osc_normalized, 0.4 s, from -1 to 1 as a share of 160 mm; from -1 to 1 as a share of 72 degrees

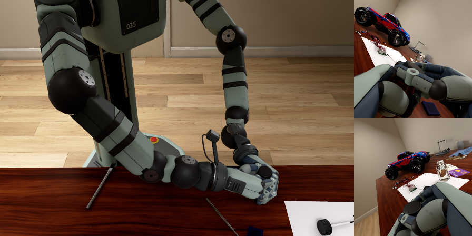R 650 -75 76, 12 95 -30, 99 -12 2, 6, tips 16 24 103, 14 48 103, 5 38 50, -8 36 47. L 666 -121 42, 44 -89 -9, -90 -44 0, 0, tips 12 -35 98, 17 -39 102, 4 -35 99, -10 -39 101. Camera 844 -570 659, -54 54 -65, 71 70 -1

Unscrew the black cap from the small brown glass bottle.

[-0.013, 0.038, -0.001, -0.008, 0.001, 0.069, 1.00, 0.000, 0.000, 0.000, 0.000, 0.000, 0.000, 0.000, 0.000, 0.000, 0.000, 0.000, 0.000, 0.000, 0.000, 0.000, 0.000, 0.000, 0.000, 1.00, 0.000, 0.000, 0.000, 0.000, 0.000, 0.000, 0.000, 0.000, 0.000, 0.000, 0.000, 0.000]
